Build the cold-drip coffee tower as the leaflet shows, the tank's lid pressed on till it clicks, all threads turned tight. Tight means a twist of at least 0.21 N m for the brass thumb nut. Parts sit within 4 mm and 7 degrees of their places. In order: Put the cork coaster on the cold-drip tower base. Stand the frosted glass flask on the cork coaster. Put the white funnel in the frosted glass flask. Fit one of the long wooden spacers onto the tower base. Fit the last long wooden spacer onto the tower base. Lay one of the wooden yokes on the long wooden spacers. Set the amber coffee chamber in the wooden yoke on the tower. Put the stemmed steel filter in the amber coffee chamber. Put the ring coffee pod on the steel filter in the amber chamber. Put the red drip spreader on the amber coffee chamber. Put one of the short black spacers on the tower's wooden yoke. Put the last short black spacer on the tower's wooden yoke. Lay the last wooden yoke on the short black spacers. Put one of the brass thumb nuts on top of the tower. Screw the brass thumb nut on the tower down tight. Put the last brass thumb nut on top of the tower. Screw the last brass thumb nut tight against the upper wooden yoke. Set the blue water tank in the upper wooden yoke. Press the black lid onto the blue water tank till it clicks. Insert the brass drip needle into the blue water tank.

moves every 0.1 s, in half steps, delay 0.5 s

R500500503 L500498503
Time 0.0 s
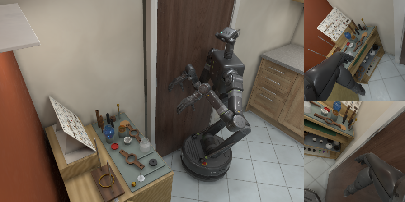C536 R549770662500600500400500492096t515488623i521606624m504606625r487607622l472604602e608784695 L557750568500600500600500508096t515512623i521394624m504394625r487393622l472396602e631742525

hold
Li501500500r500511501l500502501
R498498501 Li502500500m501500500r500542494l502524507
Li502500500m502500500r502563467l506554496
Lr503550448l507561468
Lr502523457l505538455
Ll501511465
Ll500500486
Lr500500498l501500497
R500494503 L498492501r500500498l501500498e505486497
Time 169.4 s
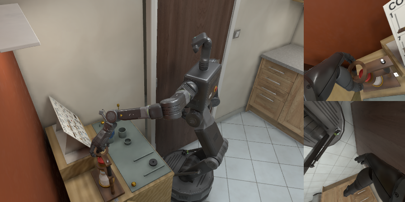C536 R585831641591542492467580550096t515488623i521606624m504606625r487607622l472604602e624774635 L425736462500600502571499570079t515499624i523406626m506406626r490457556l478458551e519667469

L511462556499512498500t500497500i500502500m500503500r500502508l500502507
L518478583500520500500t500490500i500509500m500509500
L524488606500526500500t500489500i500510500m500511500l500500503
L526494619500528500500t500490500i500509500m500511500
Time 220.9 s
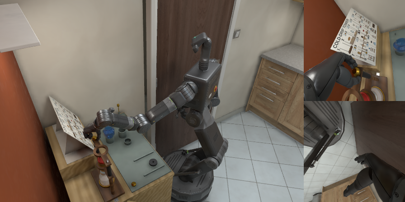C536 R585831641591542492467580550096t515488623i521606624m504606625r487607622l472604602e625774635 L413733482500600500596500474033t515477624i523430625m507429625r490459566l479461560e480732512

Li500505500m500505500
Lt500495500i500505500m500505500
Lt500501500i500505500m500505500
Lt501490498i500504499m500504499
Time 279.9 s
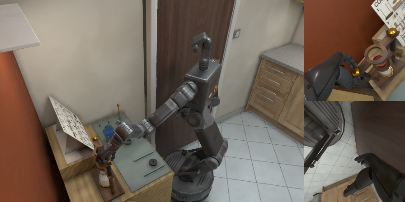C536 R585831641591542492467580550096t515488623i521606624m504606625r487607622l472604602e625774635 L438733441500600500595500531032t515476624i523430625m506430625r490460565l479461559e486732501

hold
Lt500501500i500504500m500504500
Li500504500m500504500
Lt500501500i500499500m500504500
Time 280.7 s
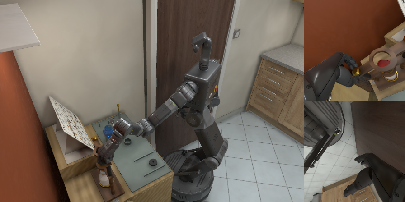C536 R585831641591542492467580550096t515488623i521606624m504606625r487607622l472604602e625774635 L438733441500600500584500555027t515475624i523434625m506434625r490460566l479461559e485734505

L498498504500524500500t502482495i499509498m500508497r500500497
L496498505500532500500t502480494i499510497l501499498
L497498507500536500500m500508497r500500497l500500498
L499498508500536500500t500477492i499511496m500509496l500500498
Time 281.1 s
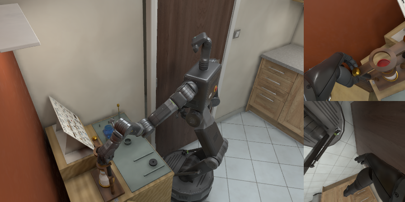C536 R585831641591542492467580550096t515488623i521606624m504606625r487607622l472604602e625774635 L438733441500600500584500555023t515473624i523435625m506436624r490460565l479461558e485734505

L499498508500538500500t499474491i498512496m500510496r500499497l500500498
L499498508500538500500t498473490i498513495l500499498
L499496508500538500500i498514495r500499497l500499498
L497496510501528502500t495474490r500499498l500499498
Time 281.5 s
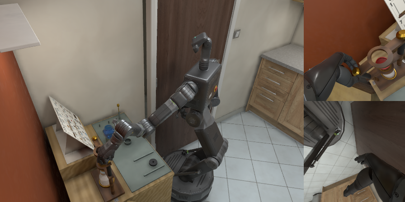C536 R585831641591542492467580550096t515488623i521606624m504606625r487607622l472604602e625774635 L438733441500600500591500542022t517473624i523436625m506437624r490460561l479460555e486733503

L497498510503516500500t493475491
hold
Lt492476491i499513496m501508496r500499499l500499499
hold
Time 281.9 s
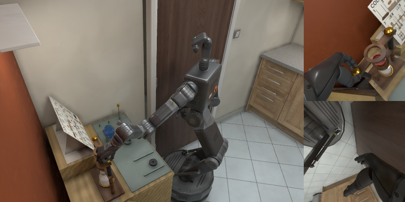C536 R585831641591542492467580550096t515488623i521606624m504606625r487607622l472604602e624774635 L438733441500600499598500519021t520472624i523435625m505438624r490459558l478460553e487731499

Lt496485496i500508498m500506498
L499496506t500496499i500501500m499503499r500500501l500501501
L500496503t503501500i499497501m499501500r500501501
L500496503t503501500i499496501
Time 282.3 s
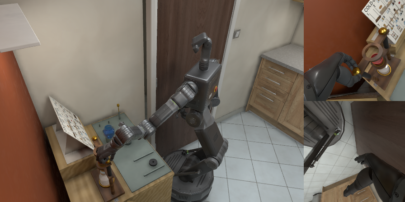C536 R585831641591542492467580550096t515488623i521606624m504606625r487607622l472604602e624774635 L438733441500600500599500510021t521472624i523435625m505438624r490458557l478459551e487729497

L500492503t502501500i499496500m500499500
L501482504t501502500i500496500m500498500
L501470504t500503500i500496500m500497500
L501454504t498509500i501491500m501490500r500501502l501501503
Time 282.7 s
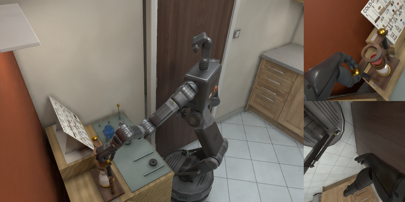C536 R585831641591542492467580550096t515488623i521606624m504606625r487607622l472604602e624774636 L438733442500600500600500509022t518473624i524436625m505435625r490458556l478459551e487730498

L500448510499502498500t496513500i501486500m501485500r500501506
L499454530497504500500t496516500i501482500m501482500l501502504
L500470544498506501500t497515500i500484500m501484500r500500503l501501505e497506507
L500488549t498510500i500492500r500500502e529530482
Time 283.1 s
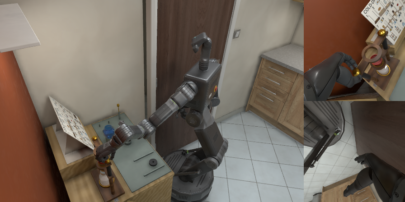C536 R585831641591542492467580550096t515488623i521606624m504606625r487607622l472604602e625774635 L438731442500600501600500509028t521475624i523431625m505434625r490459557l478459552e487729497

L501500546502504499500i500497500r500500502e547536466
L502504540502504499500l500500501e542532473
L501504539503504500500r500500502l500500501e528524485
L500504542500504500500e525522490
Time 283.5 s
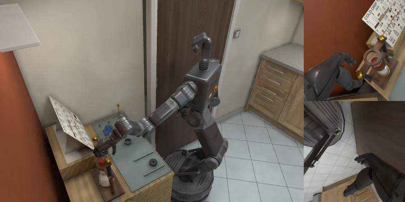C536 R585831641591542492467580550096t515488623i521606624m504606625r487607622l472604602e625774635 L438723445500600500600500507060t517490624i524414625m506416625r490460562l479461556e486725495

L500506549500506500500e527524490
L502514575500508500500e534536496
L503524601500510500500e539546499
L503530618500512500500e544548500
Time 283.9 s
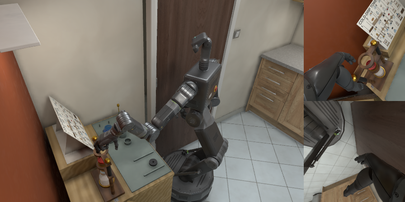C536 R585831641590542492467580550096t515488623i521606624m504606625r487607622l472604602e625774635 L438722453500600500600500504074t515498624i524409625m506409625r490460564l479461559e492730492

L502532619502514499500e547538494
L497534620502514499500e548526485
L494536619503512500500e548516478
L489538619501512502500e542500470
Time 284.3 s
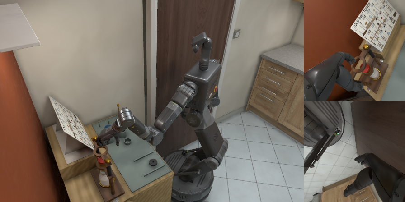C536 R585831641591542492467580550096t515488623i521606624m504606625r487607622l472604602e625774635 L439725464500600499600500500074t515498624i524409625m506409625r490460566l479461559e498736490

L483538618501512502500e527496479
L476538618502514499500
L470538617503514500500
L464538614501512502500
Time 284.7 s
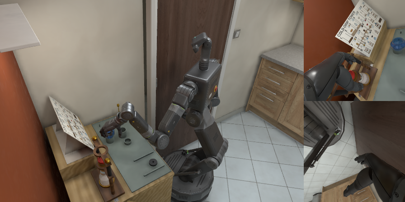C536 R585831641591542492467580550096t515488623i521606624m504606625r487607622l472604602e625774635 L439731487500600499600500492074t515498624i524409625m506409625r490460566l479461559e506744489

L457540612501512502500
L452540608500512500500
L449542605500512500500
L450548602501512502500
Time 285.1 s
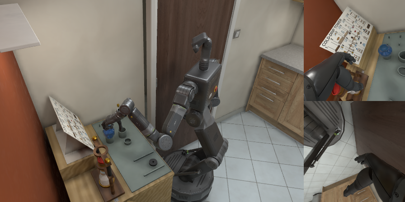C536 R585831641591542492467580550096t515488623i521606624m504606625r487607622l472604602e624774635 L435739509501600500599499483074t515498624i524409625m506409625r490460566l479461559e512744486

L451556596501512502500
L457564585501510502500
L463568568500508503500
L475564545500506503500
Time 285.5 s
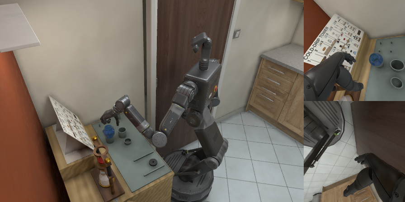C536 R585831641591542492467580550096t515488623i521606624m504606625r487607622l472604602e624774635 L427748530501600500597499475074t515498624i524409625m506409625r490460566l479461559e505744490

L487552524500504503500
L496530508
L498512504
hold
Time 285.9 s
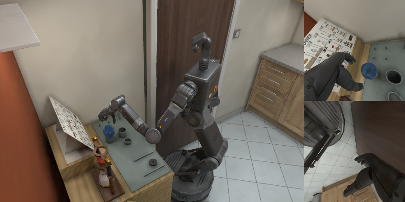C536 R585831641591542492467580550096t515488623i521606624m504606625r487607622l472604602e625774635 L419759548501600500595499468074t515498624i524409625m506409625r490460566l479461559e498746499

hold
hold
hold
L500500500m500501500
